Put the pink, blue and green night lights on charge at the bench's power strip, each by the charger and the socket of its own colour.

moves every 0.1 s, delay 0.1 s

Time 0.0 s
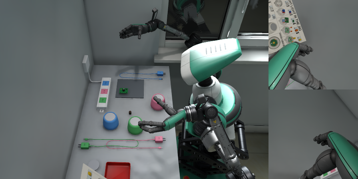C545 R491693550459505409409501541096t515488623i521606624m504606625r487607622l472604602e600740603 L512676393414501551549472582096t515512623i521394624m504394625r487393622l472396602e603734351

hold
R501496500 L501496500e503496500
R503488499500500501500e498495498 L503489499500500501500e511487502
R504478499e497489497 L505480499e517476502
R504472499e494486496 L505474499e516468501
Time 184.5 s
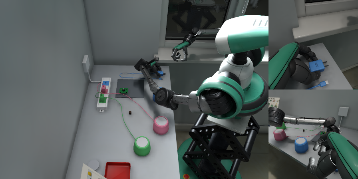C545 R567737542497575434404479480010t518529606i518565608m506543574r490540566l478539559e675707581 L539774560557582496492500400026t515475624i523435625m506434625r490460561l479460556e539731461

hold
L499498500t502475492i499514495m500513495r500499497l500499498
L499487500t503467488i498517494m500516493l500499498
L498471500500499501500t503469489i498516495m500515494l500499498e489491495
L493456499500499507500t502475492i498512496m499512495r499499499
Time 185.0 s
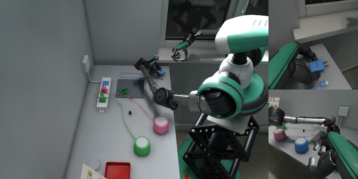C545 R567737542497575434404479480010t518529606i518565608m506543574r490540566l478539559e675707581 L538771560557582496493500400025t515475624i524435625m507435625r490459557l478459552e538730461

L488448497500499514500t502474491i498513496m499513495l500499499
L485443497501499518500t503470489i498515495m499514494r500499499
L483442497501499520500t503467487i498517494m499516493r500498499
L480443497501499520500t504466487i498518494m499517493
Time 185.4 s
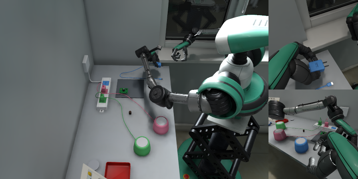C545 R567737542497575434404479480010t518529606i518565608m506543574r490540566l478539559e675707581 L533750559540592498495500400025t515475624i523435625m507435625r490458556l478458551e531723457

L477445496501499520500
L474447496501499519500
L471448496501500517500t503473491i498514496m498513495
L468450496501500516500t503475492i498512496m498512495e493463502
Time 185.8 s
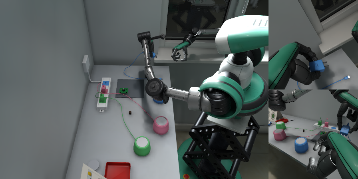C545 R567737542497575434404479480010t518529606i518565608m506543574r490540566l478539559e675707581 L522728558513599499496500400025t515475624i524435625m507435625r490457556l478458551e525710456

L466451495500500516500
L465452495500500516500
L465453495501500516500
L464454495501500516500
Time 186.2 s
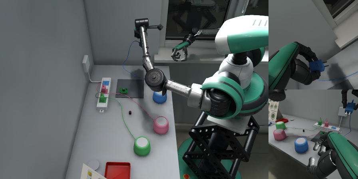C545 R567737542497575434404479480010t518529606i518565608m506543574r490540566l478539559e675707581 L507709556491600500496500400025t515475624i524435625m506435625r490457556l478458551e524696457

L463454495501500516500
L463454496501500516500t502474492i498514496m500513495
L466457496501500515500t503471490i498516495m500515494
L479472497500500510500t503467488i498517494m499516493
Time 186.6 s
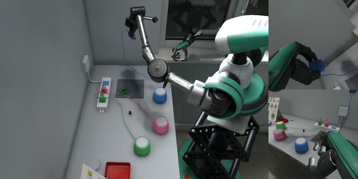C545 R567737542497575434404479480010t518529606i518565608m506543574r490540566l478539559e675707581 L491690554470595501496500400025t515475624i524435626m506435625r490457556l478458551e526683459

L492489499t503466487i497518494m499517493
hold
L500500500t503473491i498514495m500513495
Lt502475492i499513495m499511495
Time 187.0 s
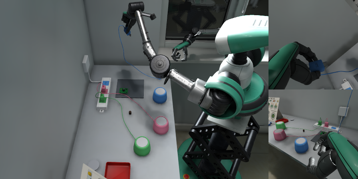C545 R567737542497575434404479480010t518529606i518565608m506543574r490540566l478539559e675707581 L487685553464593501496500400025t515475624i523435626m506435625r490457556l478458551e528678461

hold
Li499513496
hold
hold
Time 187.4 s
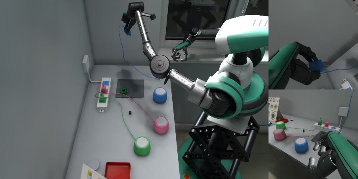C545 R567737542497575434404479480010t518529606i518565608m506543574r490540566l478539559e675707581 L487685553464593501496500400025t515475624i524435625m505435625r490457556l478458551e528678461

hold
hold
hold
hold
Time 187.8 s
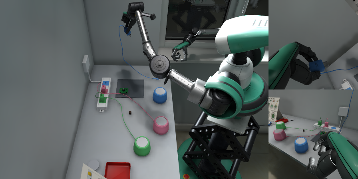C545 R567737542497575434404479480010t518529606i518565608m506543574r490540566l478539559e675707581 L487685553464593501496500400025t515475624i524435625m506435625r490457556l478458551e527678461

hold
hold
hold
hold
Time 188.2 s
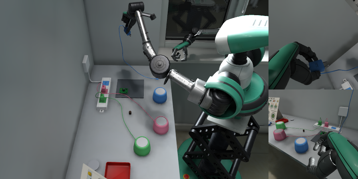C545 R567737542497575434404479480010t518529606i518565608m506543574r490540566l478539559e675707581 L487685553464593501496500400025t515475624i524435625m506435625r490457556l478458551e527678461

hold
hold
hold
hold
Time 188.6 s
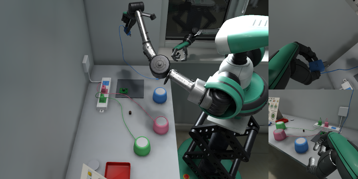C545 R567737542497575434404479480010t518529606i518565608m506543574r490540566l478539559e675707581 L487685553464593501496500400025t515475624i524435625m506435625r490457556l478458551e527678461

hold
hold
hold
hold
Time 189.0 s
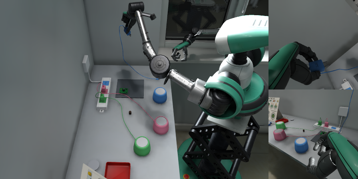C545 R567737542497575434404479480010t518529606i518565608m506543574r490540566l478539559e675707581 L487685553464593501496500400025t515475624i524435625m506435625r490457556l478458551e527678461

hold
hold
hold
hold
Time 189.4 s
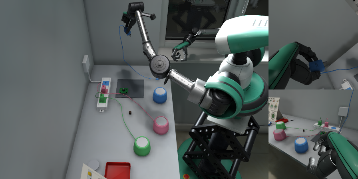C545 R567737542497575434404479480010t518529606i518565608m506543574r490540566l478539559e675707581 L487685553464593501496500400025t515475624i524435625m506435625r490457556l478458551e527678461

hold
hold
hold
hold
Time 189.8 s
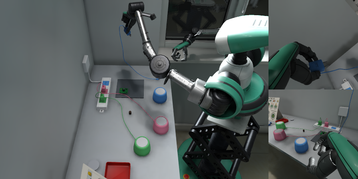C545 R567737542497575434404479480010t518529606i518565608m506543574r490540566l478539559e675707581 L487685553464593501496500400025t515475624i524435625m506435625r490457556l478458551e527678461

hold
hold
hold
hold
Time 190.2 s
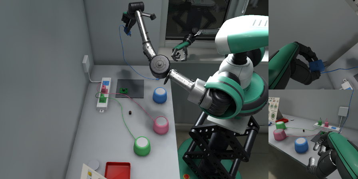C545 R567737542497575434404479480010t518529606i518565608m506543574r490540566l478539559e675707581 L487685553464593501496500400025t515475624i524435625m506435625r490457556l478458551e527678461

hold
R495503497504494499500
R489508494508488497500
R478516492514481497500
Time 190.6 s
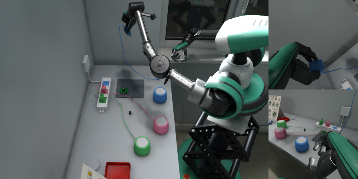C545 R566738541501577436405480475010t518529606i518565608m506543574r490540566l478539559e673710581 L487685553464593501496500400025t515475624i524435625m506435625r490457556l478458551e527678461

R470524492519476497500
R462532496522474500500
R457539501522474504500
R456542506520473508500
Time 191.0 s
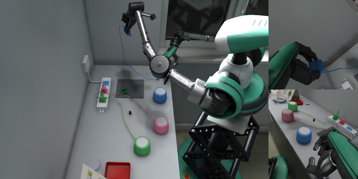C545 R554749540520590461419493442010t518529606i518565608m506543574r490540566l478539559e648725581 L487685553464593501496500400025t515475624i524435625m506435625r490457556l478458551e527678461

R458542509517472510500
R460540512512471512500
R463537512509470512500
R470530511506474510500 Li497514496m500512496
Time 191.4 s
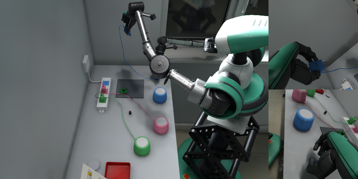C545 R537767545517598489449499414010t518529606i518565608m506543574r490540566l478539559e623729574 L487685553464593501496500400025t515475624i524435625m506435625r490457556l478458551e527678461

R479521508504481508500
R490511505502490505500
R497504502
hold
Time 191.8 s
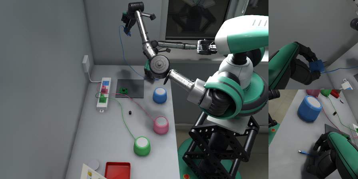C545 R530774549510599497471500404010t518529606i518565608m506543574r490540566l478539559e611728568 L487685553464593501496500400025t515475624i523435626m506435625r490457556l478458551e527678461

hold
R500499500500500500500 L494522504500500501500
L488545508500500503500
L485560511500500504500t501474492i499515495m500512495e492530495
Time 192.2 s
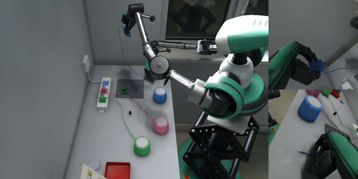C545 R530774549510599497471500404010t518529606i518565608m506543574r490540566l478539559e611728568 L486690554463593501496500400025t515475624i523435626m506435625r490457556l478458551e527679460

L485558511501500504500t501476492i499514495
L484556509501500503500t502474492i498515495
L483555506500500504500t503470490i497516494m499514494
L481554503500500506500t502475492i498513495m499511495
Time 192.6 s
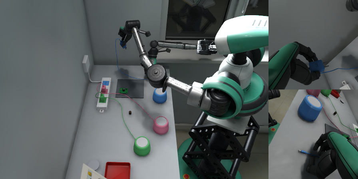C545 R530774549510599497471500404010t518529606i518565608m506543574r490540566l478539559e611728568 L479714559459591501496500400025t514475624i523436625m507435625r490457556l478458551e525691459

L479553500501500509500t503472491i498515495m499513495
L475551494501500512500t503469489i498517494m500514494
L472549489501500514500t504465487i498518493m500516493
L471543483501500516500t503472491i499515495m500512495e493522479
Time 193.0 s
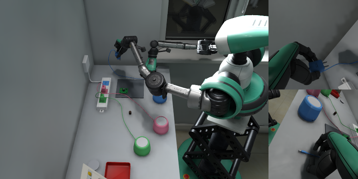C545 R530774549510599497471500404010t518529606i518565608m506543574r490540566l478539559e611728568 L469735558447585501496499400025t514475624i523436625m507435625r490457556l478458551e524702457

L472537477501500515500t503475493i499513496m499511496
L474527470502500512500t503475492
R500500499 L476519463502499507500
L478510458502499505500
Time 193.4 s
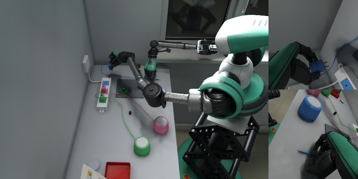C545 R530774549510599497471500404010t518529606i518565608m506543574r490540566l478539559e611728568 L457749548432573503496501400025t514475624i524436625m507435625r490457556l478458551e521711447

L481507459502499504500
L488513471
L494520486
L499516496
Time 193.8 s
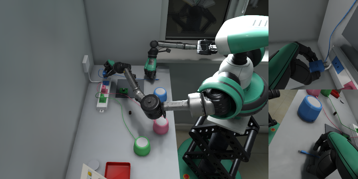C545 R529774548510599497471500404010t518529606i518565608m506543574r490540566l478539559e610728568 L451753534429570504497503400025t514475624i524436625m507435625r490457556l478458551e519715433

hold
hold
hold
hold
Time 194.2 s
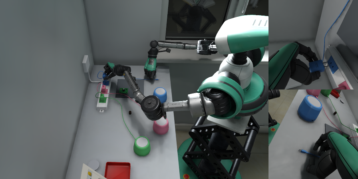C545 R529774549510599497471500404010t518529606i518565608m506543574r490540566l478539559e610728568 L450757533429570503498502400025t514475624i524436625m507435625r490457556l478458551e519717432

hold
hold
hold
Lt504475492
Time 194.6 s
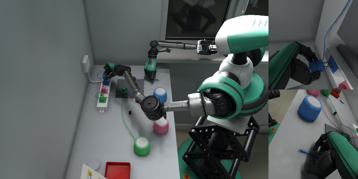C545 R529774549510599497471500404010t518529606i518565608m506543574r490540566l478539559e610728568 L450757533429570503498502400025t514475624i524436625m507435625r490457556l478458551e519717432

hold
hold
hold
hold
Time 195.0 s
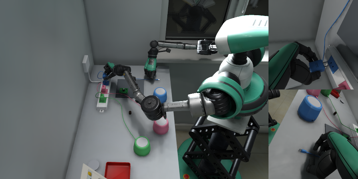C545 R530774549510599497471500404010t518529606i518565608m506543574r490540566l478539559e610728568 L450756533429570503498502400025t515476624i524435625m507435625r490457556l478458551e519717432

hold
hold
hold
hold
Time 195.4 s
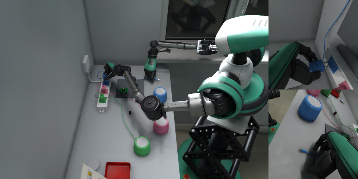C545 R530774549510599497471500404010t518529606i518565608m506543574r490540566l478539559e610728568 L450756533429570503498502400025t515476624i524435625m507435625r490457556l478458551e519717432

hold
hold
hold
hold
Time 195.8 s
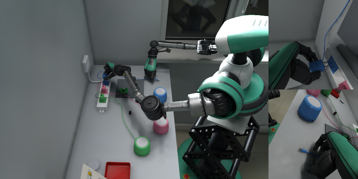C545 R529774549510599497471500404010t518529606i518565608m506543574r490540566l478539559e610728568 L450756533429570503498502400025t515476624i524435625m507435625r490457556l478458551e519717432

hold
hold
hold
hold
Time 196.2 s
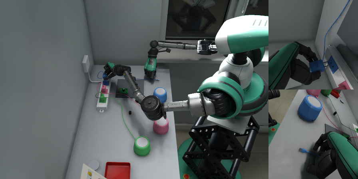C545 R529774549510599497471500404010t518529606i518565608m506543574r490540566l478539559e610728568 L450756533429570503498502400025t515476624i524435625m507435625r490457556l478458551e519717432

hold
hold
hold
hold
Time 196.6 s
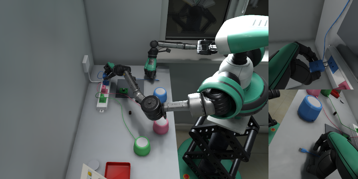C545 R529774549510599497471500404010t518529606i518565608m506543574r490540566l478539559e610728568 L450756533429570503498502400025t515476624i524435625m507435625r490457556l478458551e519717432

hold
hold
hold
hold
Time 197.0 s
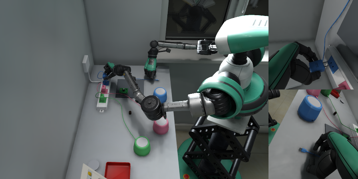C545 R529774549510599497471500404010t518529606i518565608m506543574r490540566l478539559e610728568 L450756533429570503498502400025t515476624i524435625m507435625r490457556l478458551e519717432

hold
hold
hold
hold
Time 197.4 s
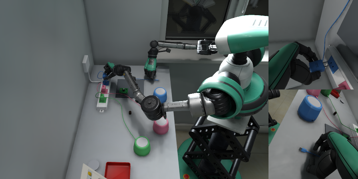C545 R530774549510599497471500404010t518529606i518565608m506543574r490540566l478539559e610728568 L450756533429570503498502400025t515476624i524435625m507435625r490457556l478458551e519717432

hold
L499503500501500501500
L497506499501500502500
L496508499
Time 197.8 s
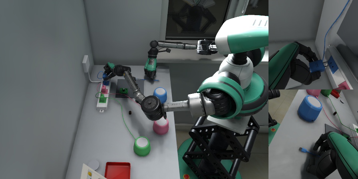C545 R530774549510599497471500404010t518529606i518565608m506543574r490540566l478539559e610728568 L450757533428570504498503400025t515476624i524435625m507435625r490457556l478458551e519717432

L496507499500500502500
L498505499
hold
hold
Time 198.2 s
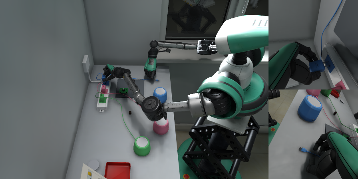C545 R529774549510599497471500404010t518529606i518565608m506543574r490540566l478539559e610728568 L449760533427568504497503400025t515476624i524435625m507435625r490457556l478458551e520718433

hold
hold
hold
hold
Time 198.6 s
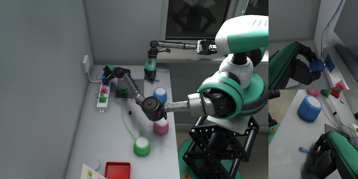C545 R530774549510599497471500404010t518529606i518565608m506543574r490540566l478539559e610728568 L449760533427568504497503400025t515476624i524435625m507435625r490457556l478458551e520719432

hold
hold
hold
L500501501500500499500
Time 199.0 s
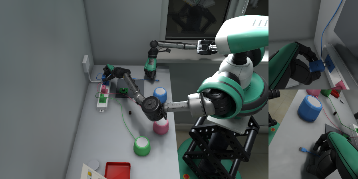C545 R530774549510599497471500404010t518529606i518565608m506543574r490540566l478539559e610728568 L449760533427568504497503400025t515476624i524435625m507435625r490457556l478458551e520718432

L500502501500500498500
L501502501
L501502500
L500502499
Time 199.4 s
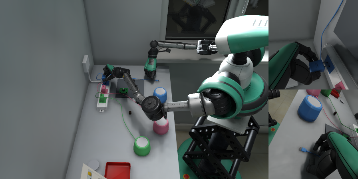C545 R530774549510599497471500404010t518529606i518565608m506543574r490540566l478539559e610728568 L449760533428569504498503400025t515475624i524435625m507435625r490457556l478458551e520718433

L500502497t505472491i498515495m499514494
L500502496t505468489i497516494m498515493
Lt506465487i497518494m498517493
L499503499m499516493
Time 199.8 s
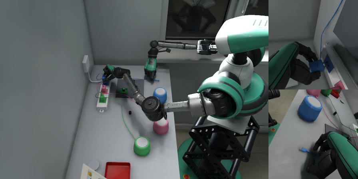C545 R530774549510599497471500404010t518529606i518565608m506543574r490540566l478539559e610728568 L449760532428569504497503400025t515475624i523435625m506435625r490457556l478458551e520718432

L499501502t504468488i498517494m500514494
L500500504t502475492i499513496m500510496
L500500504t503471490i498514495m500512495
L499500502t504467488i498516494m500514494
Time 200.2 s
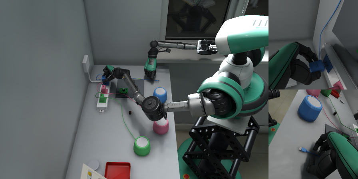C545 R530774548510599497471500404010t518529606i518565608m506543574r490540566l478539559e610728568 L449761533428569504498503400025t515476624i524436625m506436625r490457556l478458551e520719433

L498500500501501500500t505464487i497517494m499515493
L496500499t505464486
L496501499501500501500
L500502500501500505500
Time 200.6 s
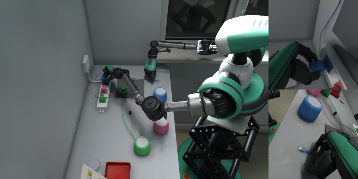C545 R530774548510599497471500404010t518529606i518565608m506543574r490540566l478539559e610728568 L448761533428569505497503400025t515476624i523436625m505436625r490457556l478458551e520718433

L504504500501500509500e502507494
L506506500501500511500
L506507500500499510500
L504506500500499507500
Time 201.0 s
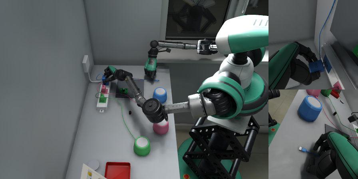C545 R530774548510599497471500404010t518529606i518565608m506543574r490540566l478539559e610727568 L449762533421561505496504400025t514476624i523436625m505435625r490457556l478458551e521721431

hold
hold
L499503500
hold
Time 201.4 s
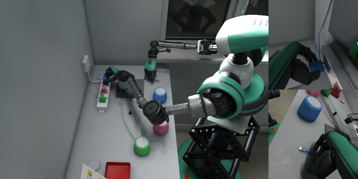C545 R530774548510599497471500404010t518529606i518565608m506543574r490540566l478539559e610727568 L450762533418557504497504400025t513475624i523436625m505435625r490457556l478458551e522723431

hold
hold
hold
hold
